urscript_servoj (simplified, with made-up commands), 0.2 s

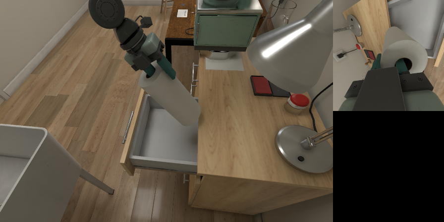R joints 31 48 -4 88 33 68 -53, 457 -208 1023, 0 55 -83, 0 -83 -55, 36. Camera 837 -142 1369, -59 -11 -80, -12 99 -5
servoj([0.5373, 0.8381, -0.0699, 1.5413, 0.5754, 1.1888, -0.9316])
rq_move(158)

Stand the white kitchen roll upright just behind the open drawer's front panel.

servoj([0.4629, 0.8263, -0.1219, 1.5901, 0.5208, 1.0226, -0.9009])
rq_move(168)
